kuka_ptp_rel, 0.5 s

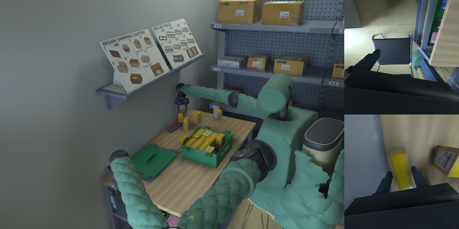R joints 82 27 -77 35 79 -89 73, 1071 -432 83, 0 0 -100, -92 -40 0, 52. L joints 60 104 -58 126 97 -88 24, 474 606 223, 0 0 -100, 0 -100 0, 110. Torso joints 631. Base. Camera -370 1120 1103, 64 -63 -44, -72 -69 -5

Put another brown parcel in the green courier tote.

R: PTP_REL {A1 1.38, A2 0.98, A3 -1.70, A4 2.03, A5 1.64, A6 -0.73, A7 1.20}
R: GRIP(31.0)
L: PTP_REL {A1 0.02, A2 0.05, A3 -0.01, A4 0.02, A5 0.02, A6 0.02, A7 -0.02}
